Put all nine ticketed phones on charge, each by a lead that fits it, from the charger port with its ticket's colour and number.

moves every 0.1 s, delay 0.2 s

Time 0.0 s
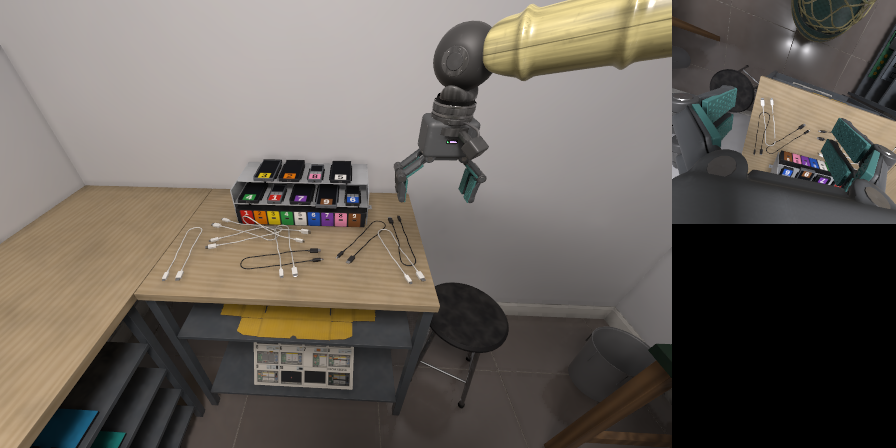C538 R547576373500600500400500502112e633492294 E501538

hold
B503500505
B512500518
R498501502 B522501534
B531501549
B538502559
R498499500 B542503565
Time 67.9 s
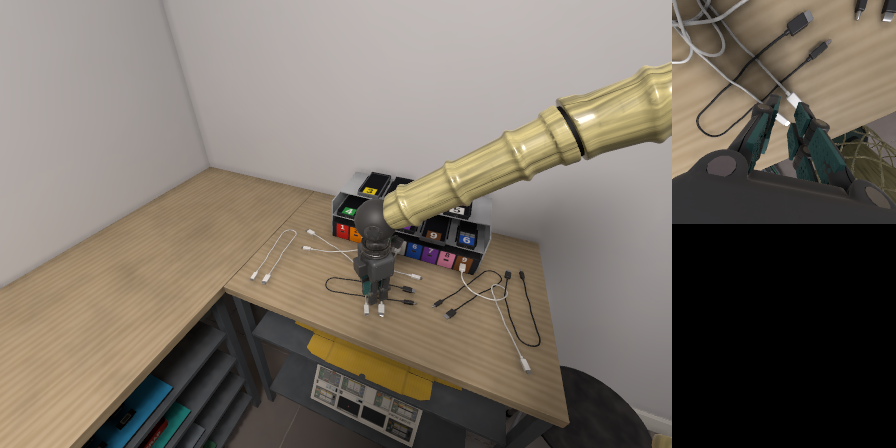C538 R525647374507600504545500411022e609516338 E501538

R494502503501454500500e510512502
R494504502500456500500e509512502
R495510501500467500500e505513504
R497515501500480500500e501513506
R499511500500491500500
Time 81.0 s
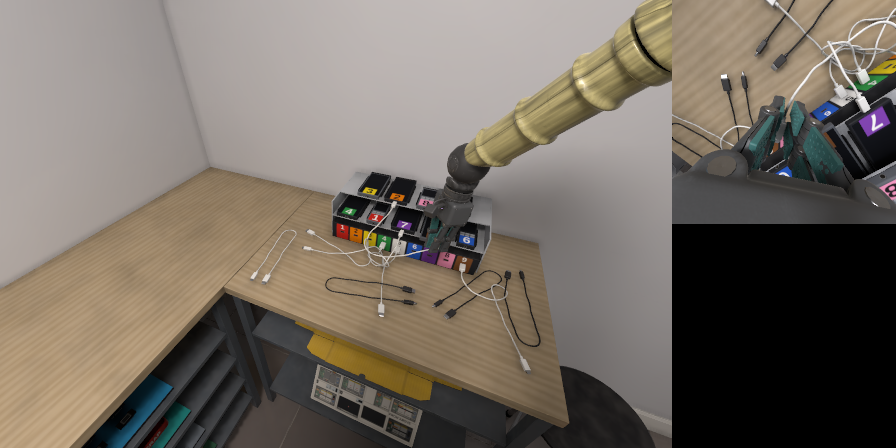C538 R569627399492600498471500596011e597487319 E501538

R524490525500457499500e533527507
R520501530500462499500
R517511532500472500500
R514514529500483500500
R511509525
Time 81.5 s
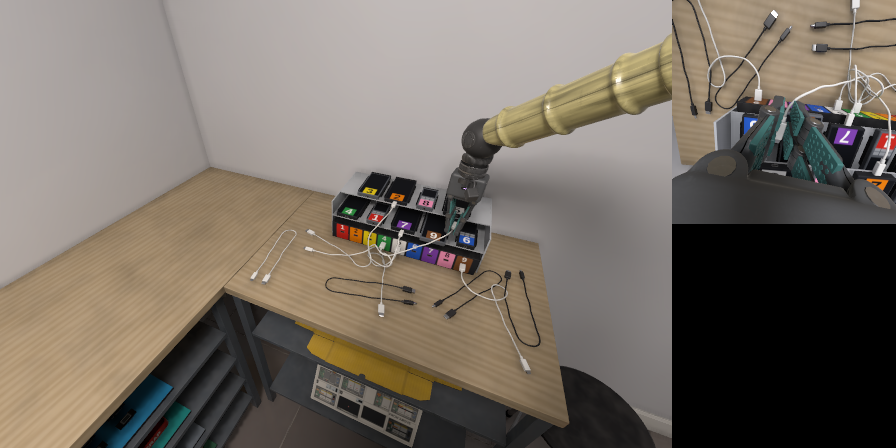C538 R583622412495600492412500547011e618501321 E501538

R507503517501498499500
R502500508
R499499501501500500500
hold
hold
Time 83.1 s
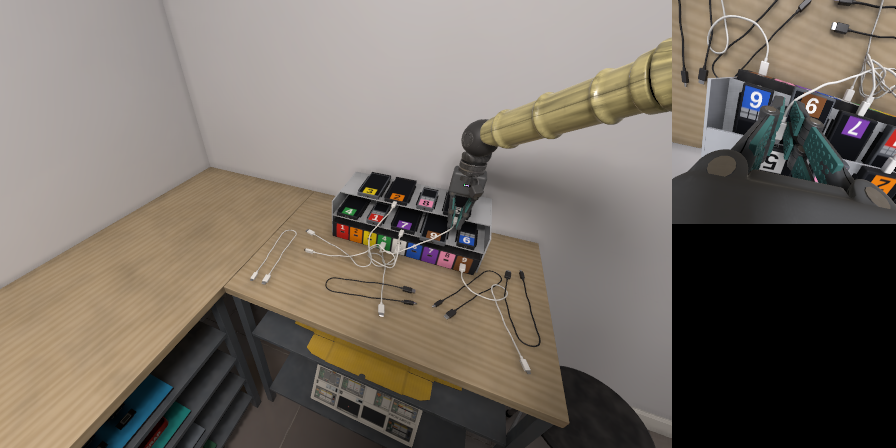C538 R586625420496600492409500541011e617507326 E501538

R502499505
R502500504
hold
hold
R500500500
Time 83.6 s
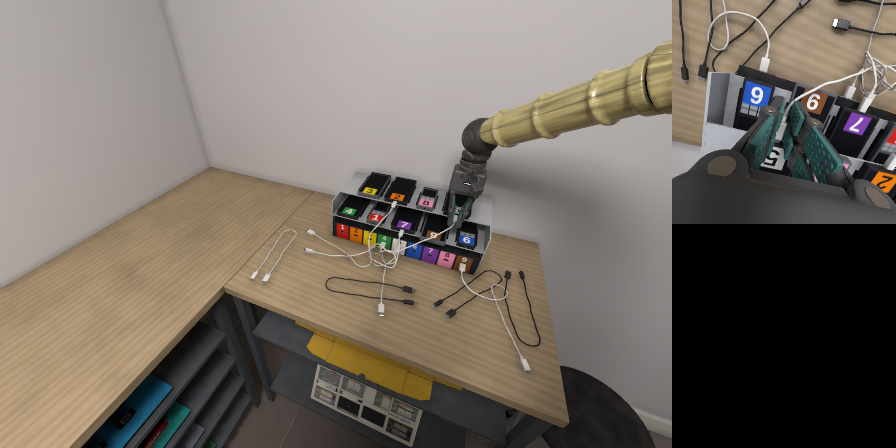C538 R587625422496600491408500540011e618508327 E501538

R499500498
R499501497
R499501498
R500500502
R501500503
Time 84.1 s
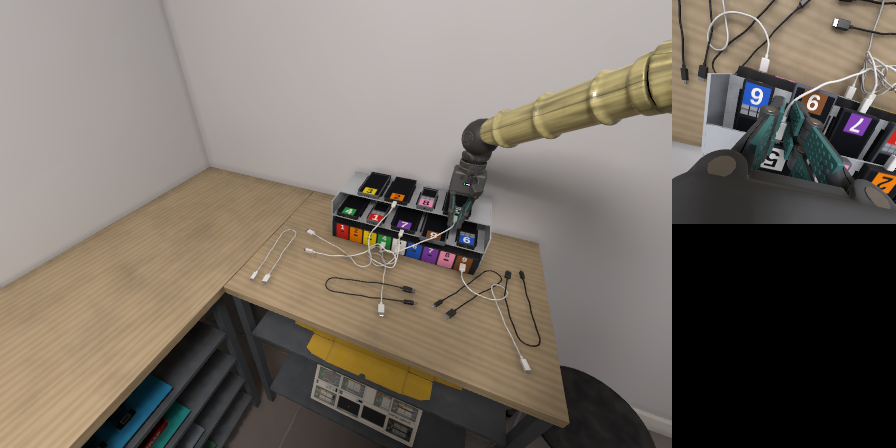C538 R587625421496600492409500541011e617507326 E501538

R502500504
R502500504
hold
hold
hold
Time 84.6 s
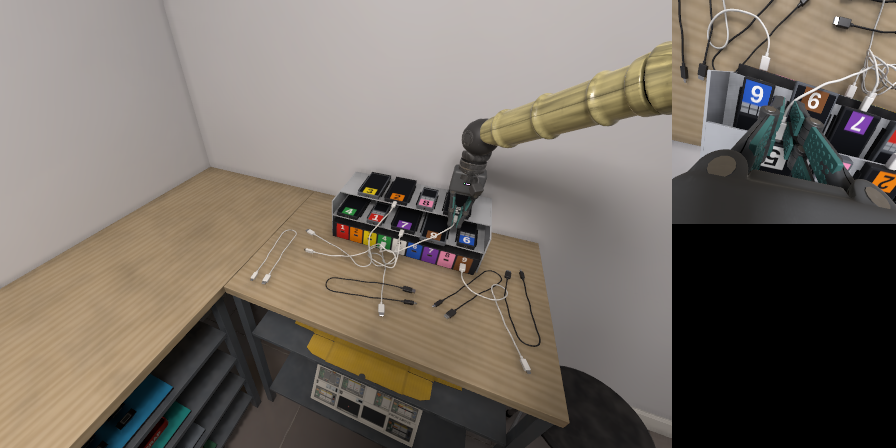C538 R587625422496600492409500540011e617508327 E501538

R502500505
R503500507
R503500507
R503500507
hold
R503501506
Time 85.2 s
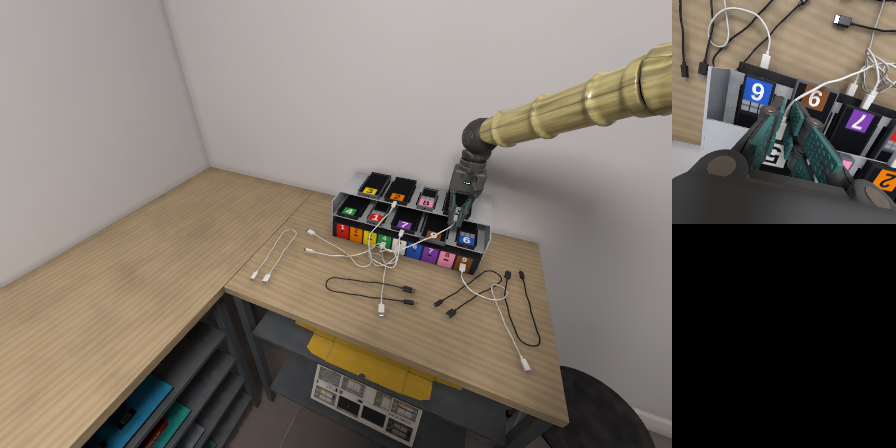C538 R588625424496599491409500540011e617509328 E501538

R502501503
R500501500
R500500499
hold
hold
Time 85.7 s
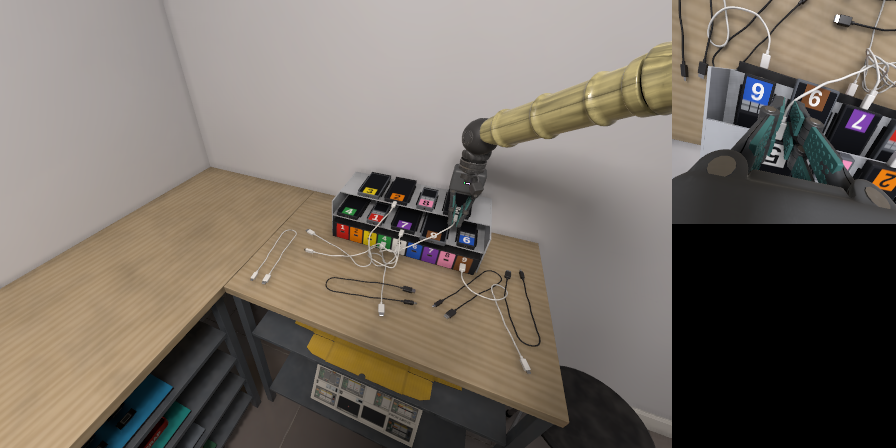C538 R588625423496600492409500540011e617508327 E501538

R500500500500500500515
hold
hold
hold
R497491498
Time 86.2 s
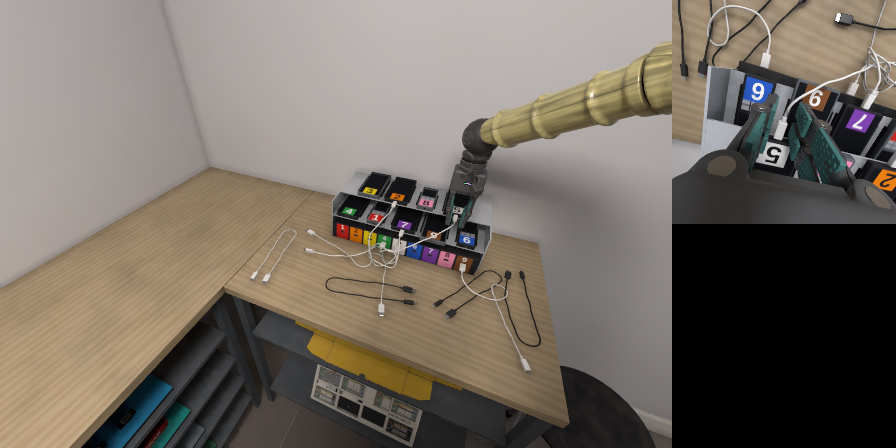C538 R588625423496600492409500540026e617508327 E501538

R494475494e501488490
R481469496500499500500e494485492
R462475502500497500500e480489504
R447487509499494499500e471495515
R442495514499491500500
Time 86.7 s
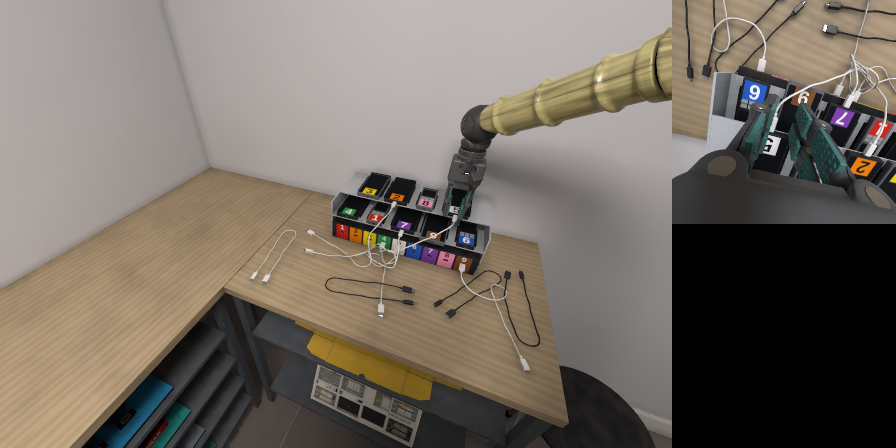C538 R579615423496600492408499539026e613503326 E501538

R444498514500487500500
R445498513500483500500
R444499513500481500500e471511521
R444499514501481501500
R446499514501480501500
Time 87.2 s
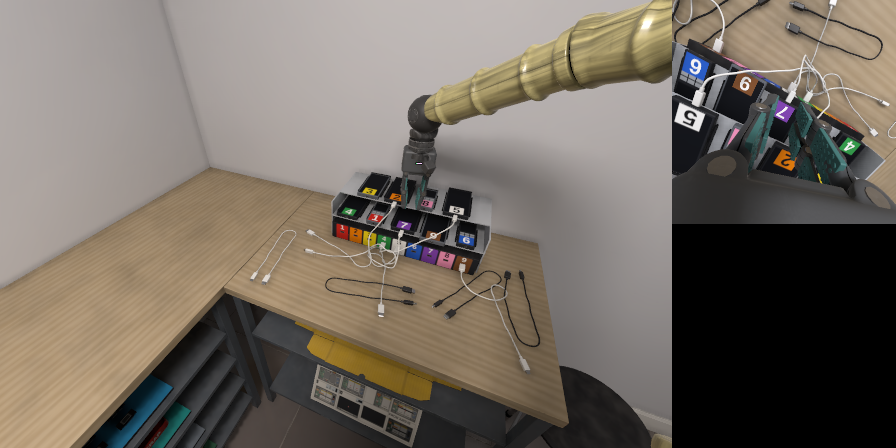C538 R549613430500600491401501513026e596505337 E501538

R445498514500480501500
R444498514500480500500e465516520
R445499515500480500500
R446499515501479501500
R445498515501479501500
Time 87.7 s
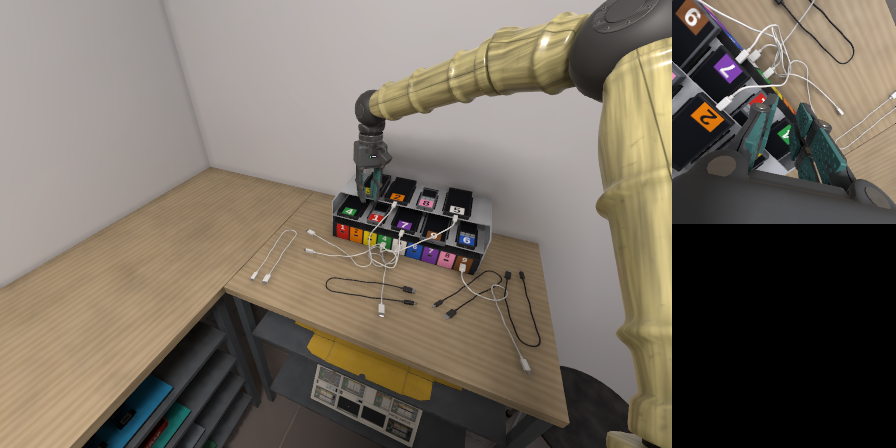C538 R522612437502600491402500479026e581511346 E501538

R445500515501480500500e459521516
R445504516500480500500e458526515
R451516515500480500500e460530515
R460532512501481500500e467533514
R474546508501484501500e478533513
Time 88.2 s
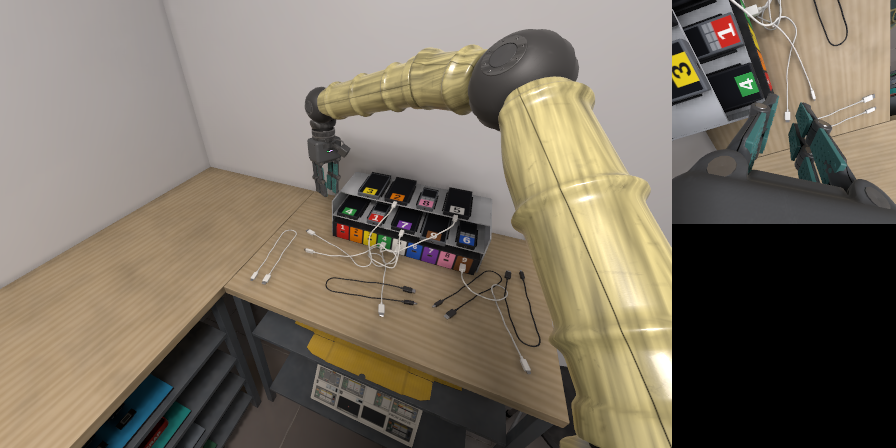C538 R492613446505600492418500443026e558523355 E501538

R488555505501487501500e491532511
R498556502501491500500e499529509
R501553500501494500500
R501544500
R501534500500499500500
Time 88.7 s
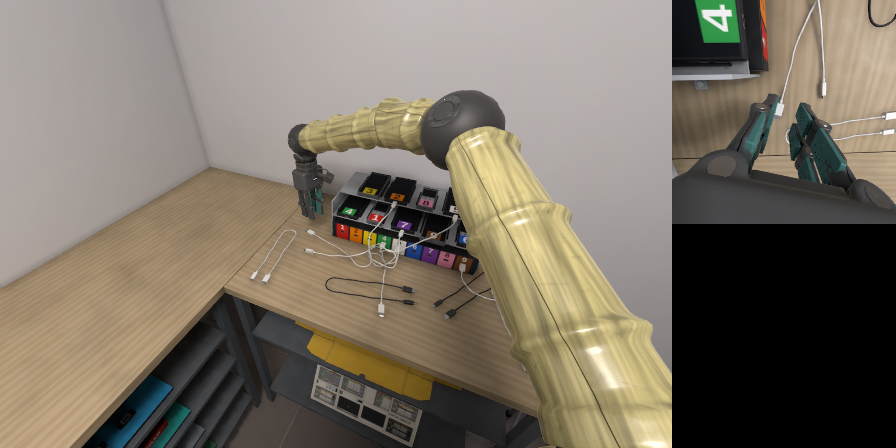C538 R482639449507600494434500424026e546541362 E501538

R501520500
R501508499
hold
R500499500
hold
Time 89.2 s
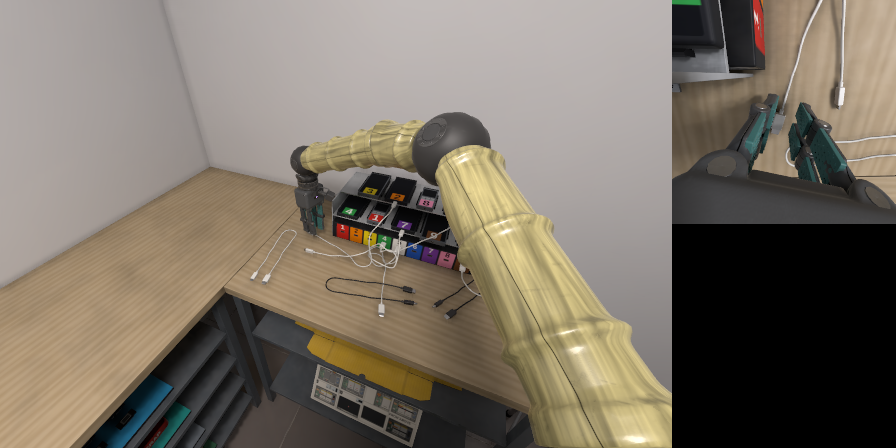C538 R483652449507600494436500423026e545549364 E501538

hold
hold
hold
R501500499
hold
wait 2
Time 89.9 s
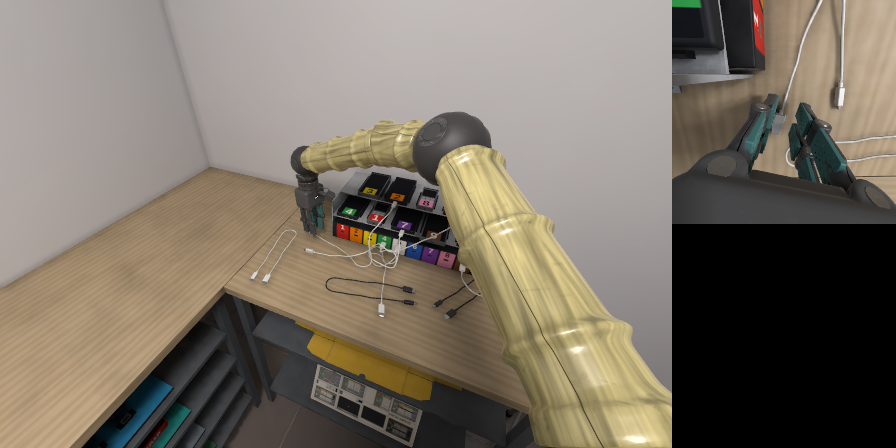C538 R483652449507600494436500423026e545549364 E501538

R501506501
R502513501
R501515500
R500512500
R500508500
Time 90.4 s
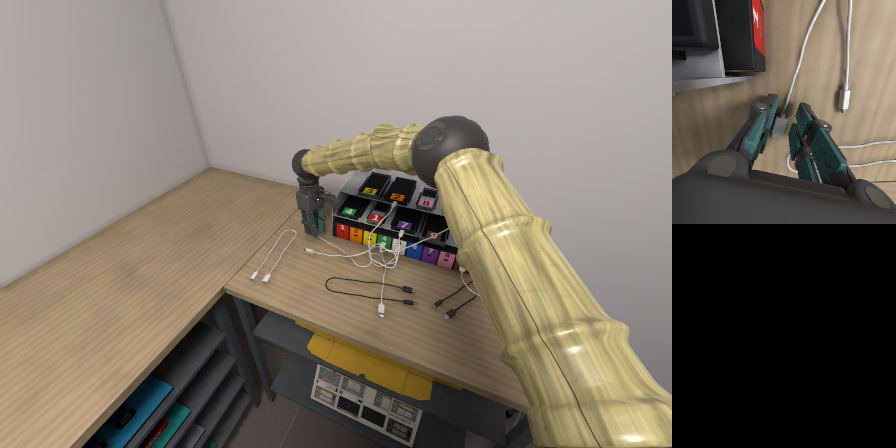C538 R484656449507600494436500423026e545551365 E501538

R500505500
hold
hold
R500502500500499500474
hold
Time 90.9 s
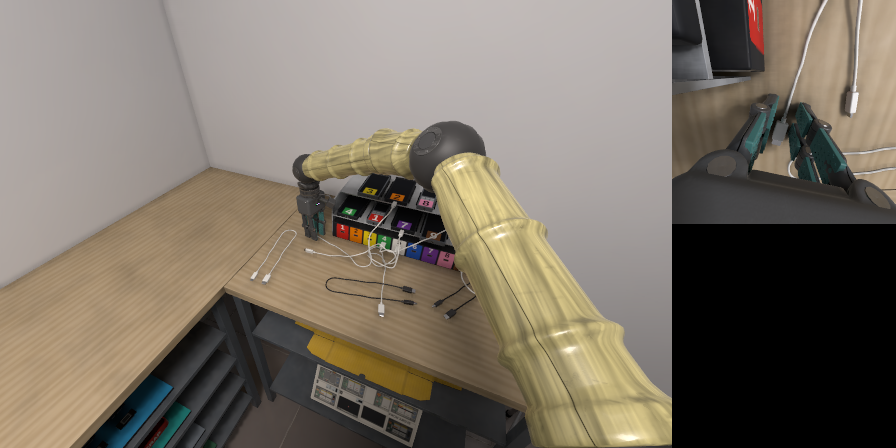C538 R484659450507600494436500423026e545552365 E501538

R499502499500500500500
hold
hold
R499501499
R499493499e504499500
R499477499
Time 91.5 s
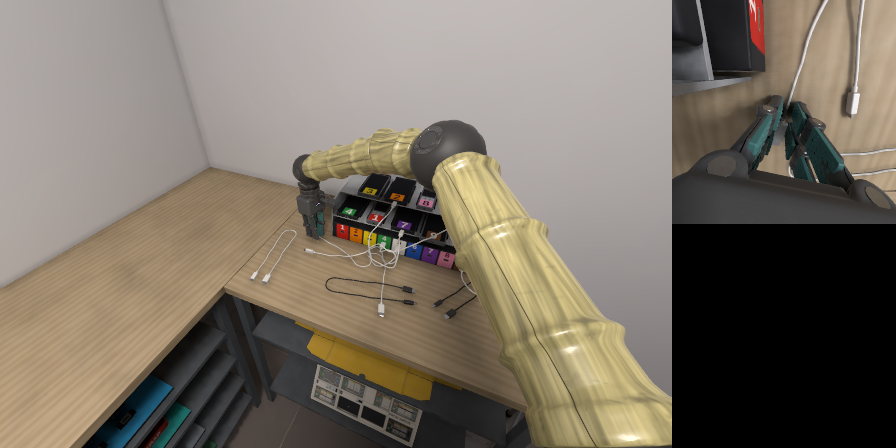C538 R484659450507600495436501423015e545552365 E501538

R498464491500506500500
R494458475500515500500
R502467465499526500500
R521480465499537500500e526457485
R536492469499543501500e533463486
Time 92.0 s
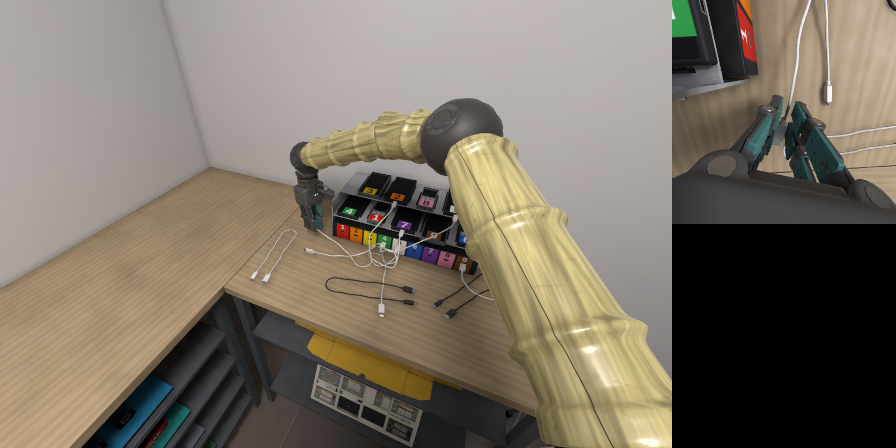C538 R482646445506600495428501430015e548541362 E501538

R542497474499544501500e531467485
R542501477498544500500e527470484
R542505478498544500500e523474485
R537514484499537500500e516484490
R526526494500525499500e507501500
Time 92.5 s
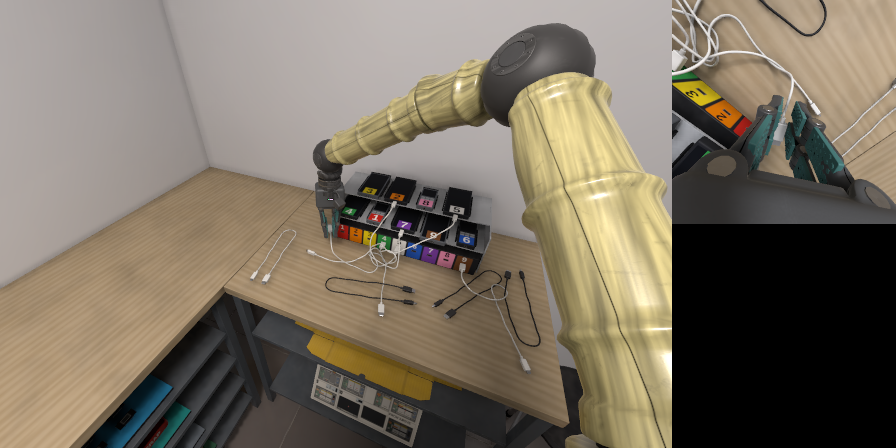C538 R502641427499600492400500508015e565517352 E501538

R516529504500514499500e501512507
R511519515500506500500
R507507515500501500500
R504501507
hold
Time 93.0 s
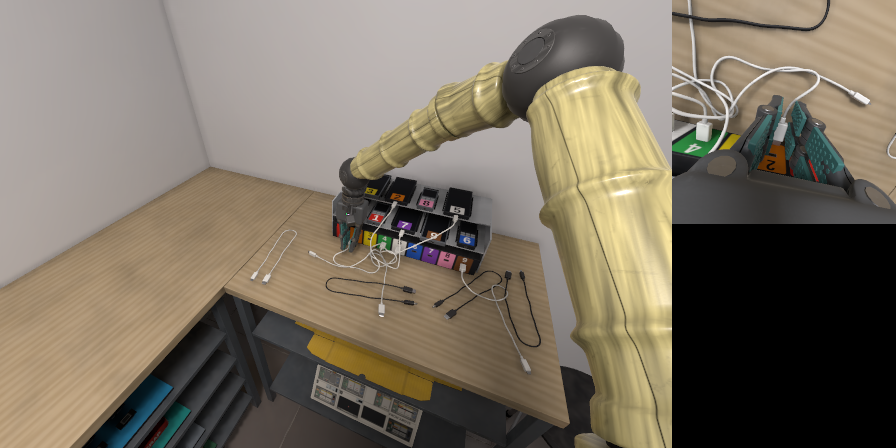C538 R513652427496600492409500541015e567520353 E501538

R499499500
hold
hold
hold
hold
hold
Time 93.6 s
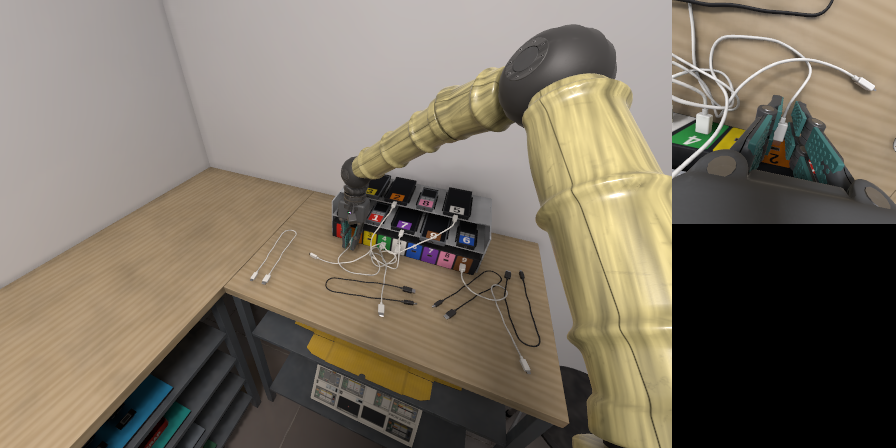C538 R514652429496600492409500541015e567522354 E501538

R499500500
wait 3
R501499501
R502499503
R502500504
R502500505
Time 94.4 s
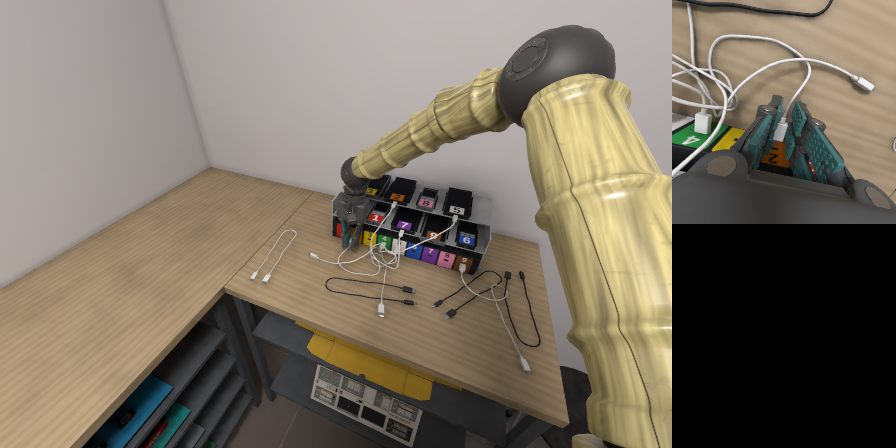C538 R514652430496600492409500541015e567522354 E501538

R502500505
R502500505
hold
hold
hold
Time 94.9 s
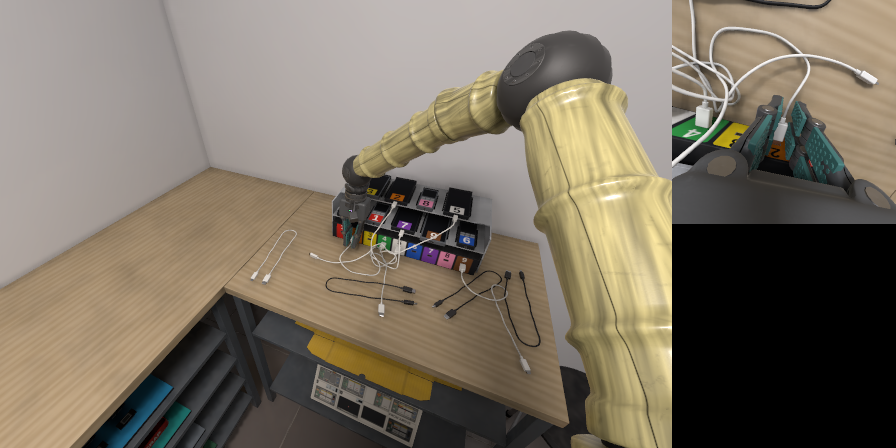C538 R515652432496600491409500541015e567523355 E501538

R502500506
R504500509
R504500509
R504501509
R503500507
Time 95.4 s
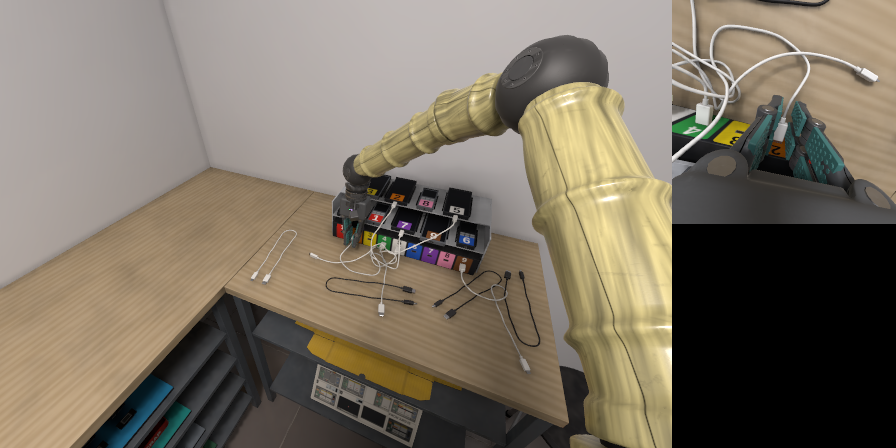C538 R515652433496599491409500541015e568524355 E501538

R503500506
R502501503
R500501500
R500500499
hold
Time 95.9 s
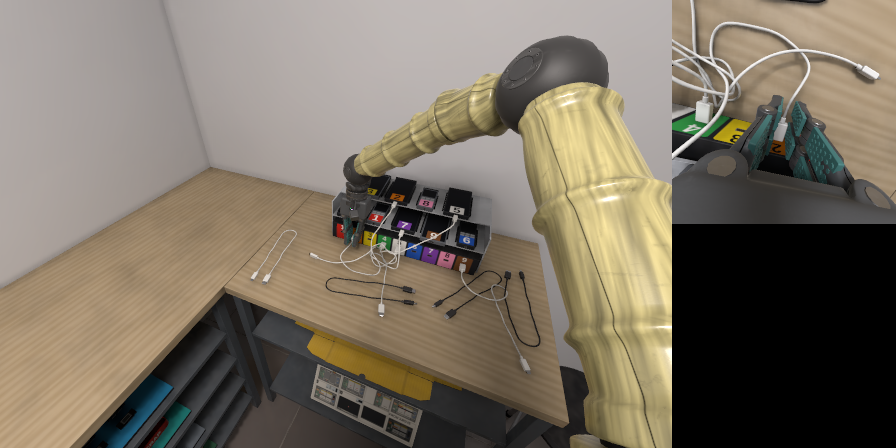C538 R515652433496600492409500541015e567524355 E501538

hold
R500500500500501500511
hold
R500500500500500500500
hold
R499491497
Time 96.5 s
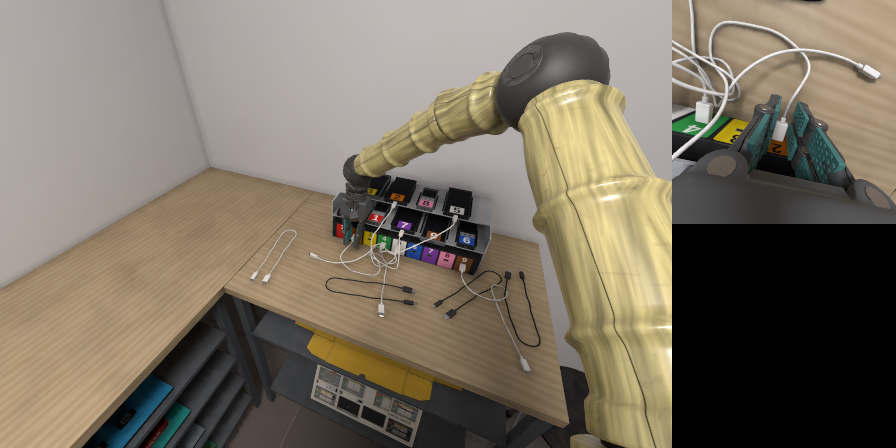C538 R515652433496600492409500541026e567523355 E501538

R498475493
R501459487500503500500e509470483
R509451479500509500500e514461475
R517452474500517500500e515456469
R521456471499526500500e513454465
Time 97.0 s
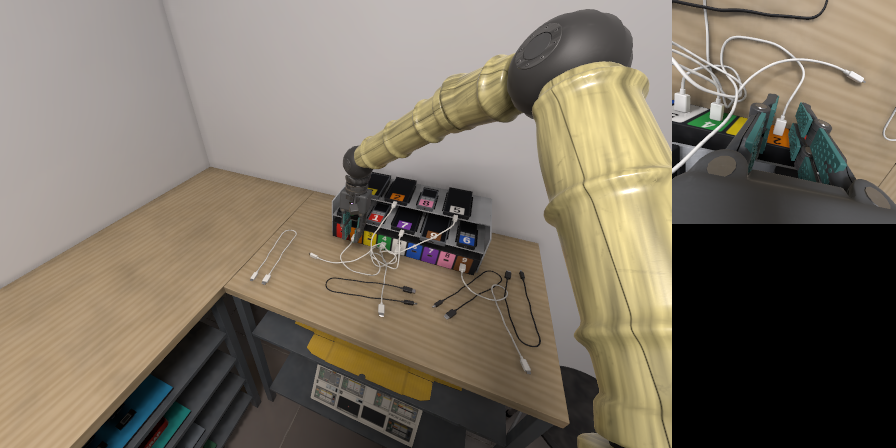C538 R515642430496600492409500542026e569516351 E501538

R526463468499533500500e511454463
R530474464499537500500e508457461
R533484460499538500500e505461461
R536493459499538500500e502466462
R537502460499539500500e498471467
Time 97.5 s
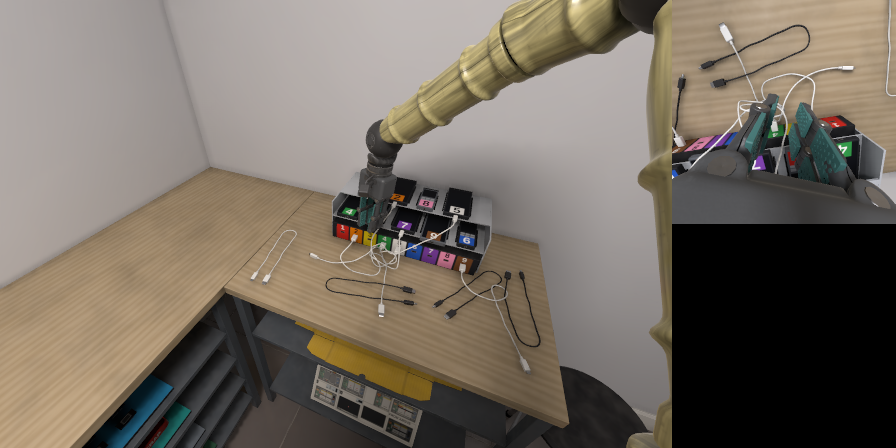C538 R527621413493600496441499581026e575491331 E501538

R536512461499539499500e493478475
R530526469499537499500e486489490
R519543482499533500500
R510553493499527500500
R504554499499518499500
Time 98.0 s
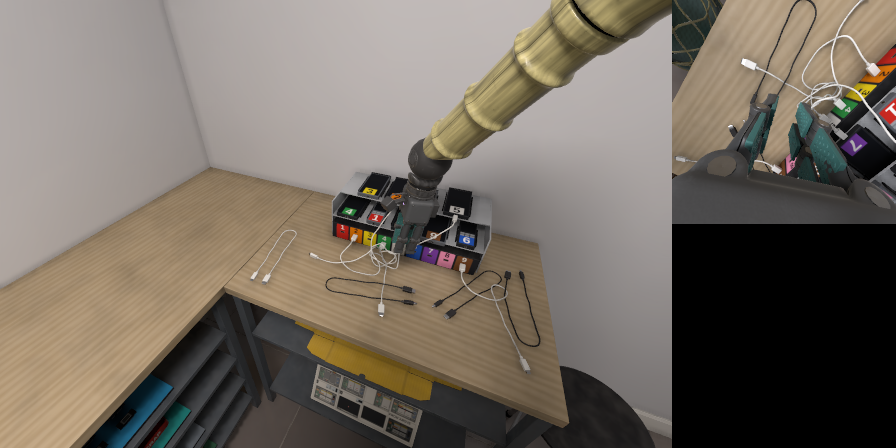C538 R546625393491600502510499599026e573478317 E501538

R501544500500509499500
R500533500501503500500
R500521499
R500509500500500500500
hold
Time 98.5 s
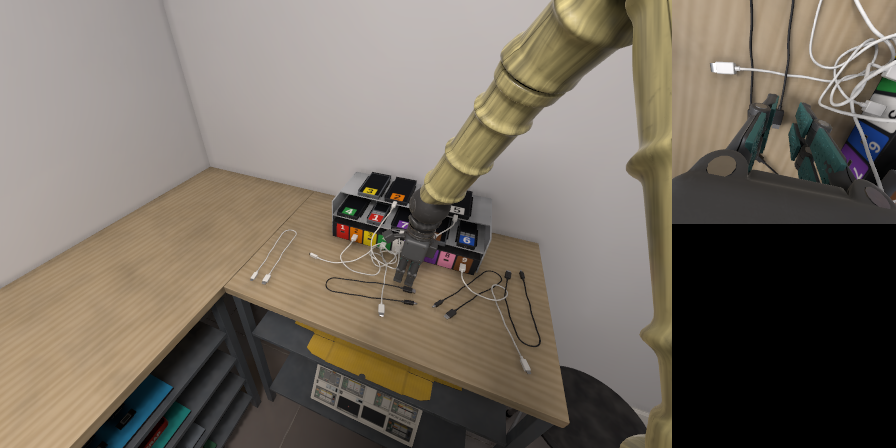C538 R549650391492600503539500592026e565489330 E501538

hold
hold
R498507498500496500500e504505504
R496514496500492500500e505509508
R497515497500494500500e503510509
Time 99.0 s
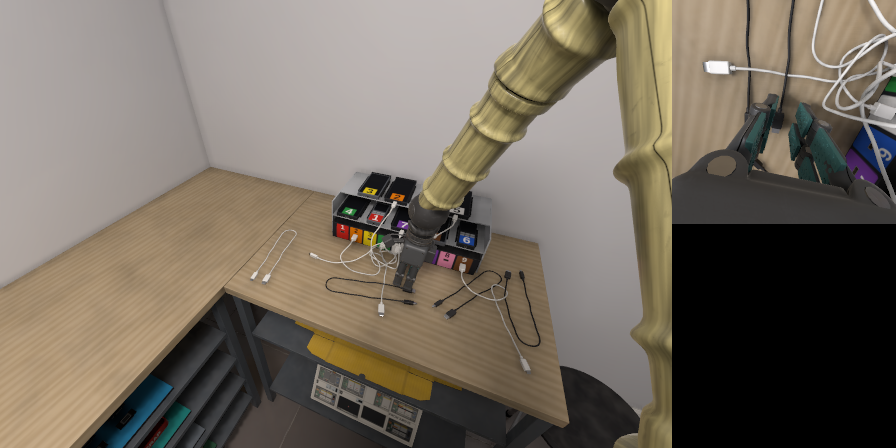C538 R549652391492600503539500592026e565490332 E501538

R498511499
R499507500500499500500
R500505499
hold
hold
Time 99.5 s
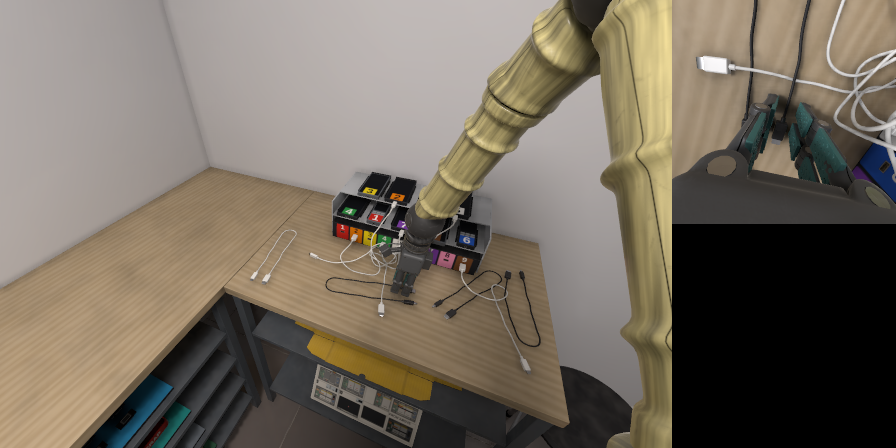C538 R547658390492600503532500595026e566494336 E501538

R500503500500500500490
R500503500500500500490
R501503500500500500490
R501503500500500500484
hold
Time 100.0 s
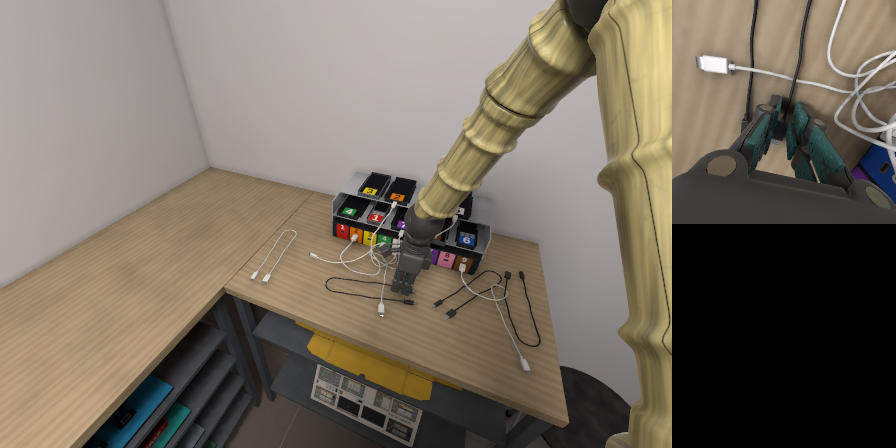C538 R547659390492600502532500595016e565495336 E501538

hold
R500494500
R500479500
R494463503500497501500
R485452510500492500500e504477477
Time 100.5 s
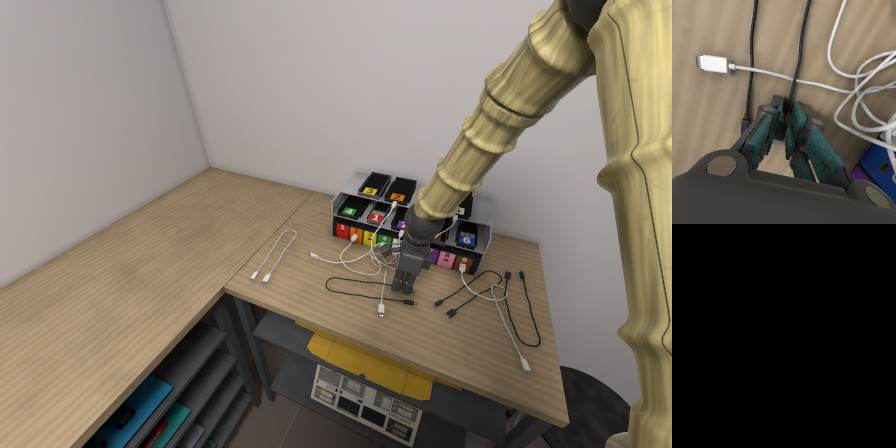C538 R547657390492600502532500595015e565492333 E501538

R476456518500484500500e502485484
R467467525500475500500e503497497
R460479529500468500500
R458489531500464500500
R457496531500463501500
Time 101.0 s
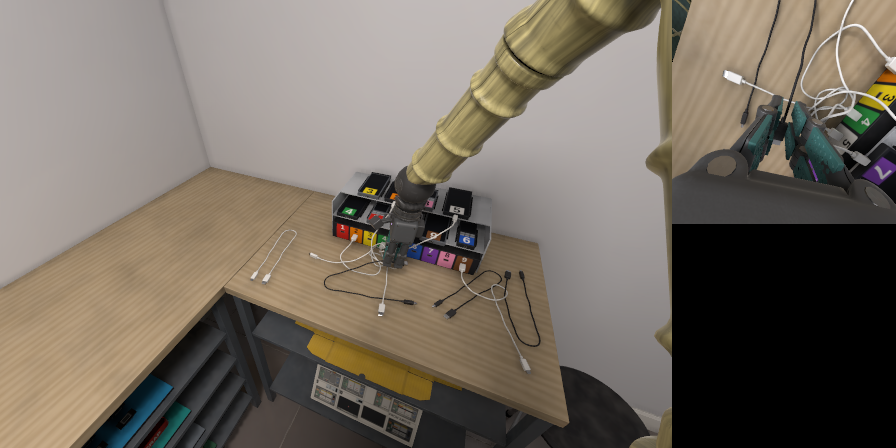C538 R538637397492600501508500600015e567485327 E501538

R458499532500463501500
R459501533501463501500e498533528
R459502533501464501500e495535528
R461508531501465500500e490537528
R464517530501468500500e485540528
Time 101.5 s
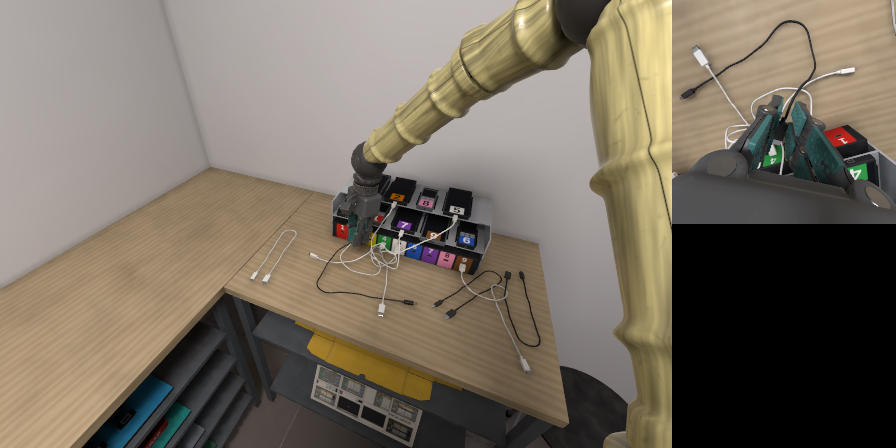C538 R515634415493600495442501582015e565499339 E501538

R475529524500476501500
R490539516500485501500
R502535512501492501500
R507521515
R507508514501500500500
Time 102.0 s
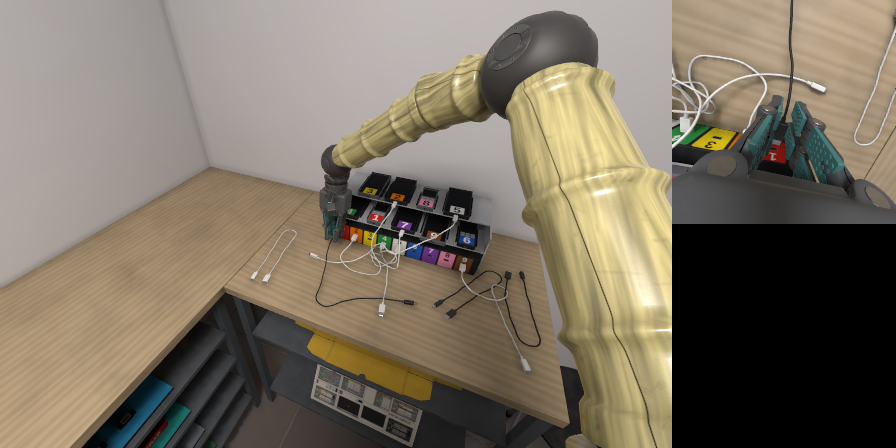C538 R500646429497600491410501543015e559520353 E501538

R503503507
hold
hold
hold
hold
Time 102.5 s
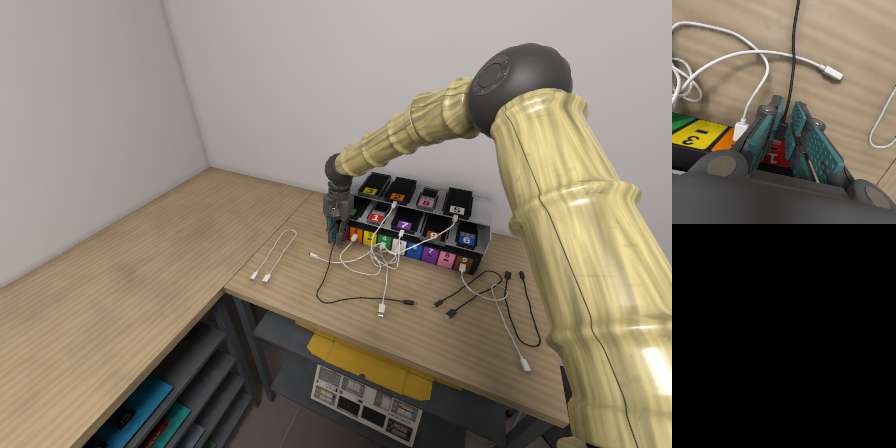C538 R502652434496600492409500541015e559526357 E501538

R501500502
R502500503
R503500504
R503500505
R502500505
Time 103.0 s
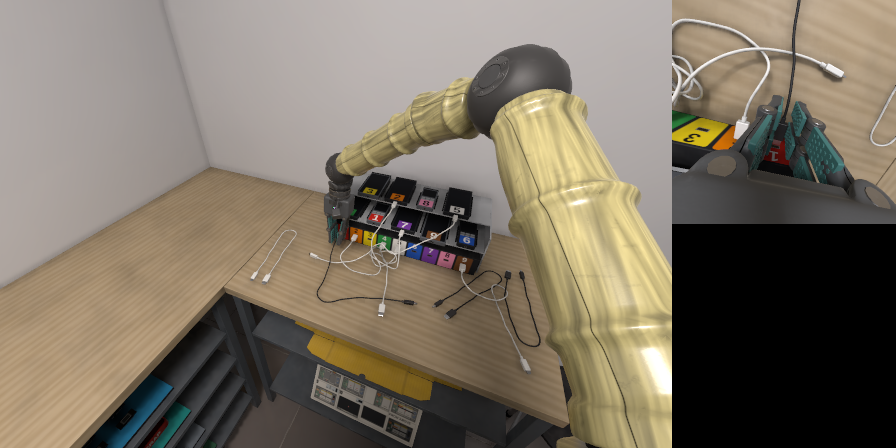C538 R503652435496600492409500541015e559527357 E501538

R502500505
hold
hold
hold
R502500506
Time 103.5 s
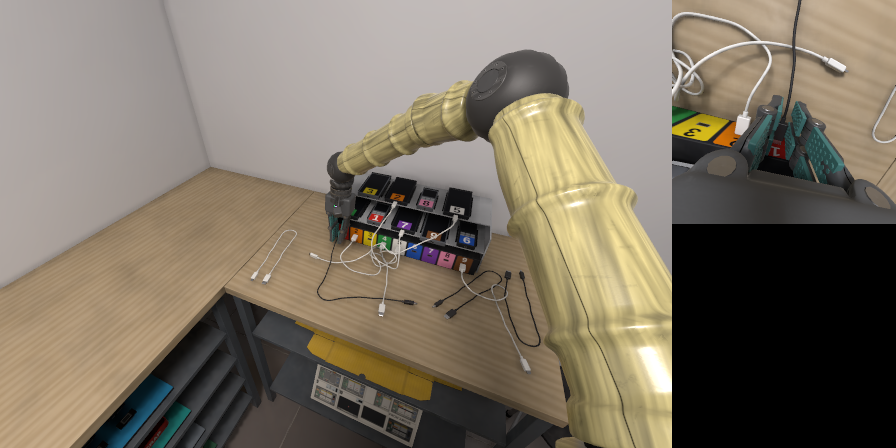C538 R504652437496600491409500541015e559528358 E501538

R504500508
R504500509
R505501510
Re503503501
R503500506
R502500503
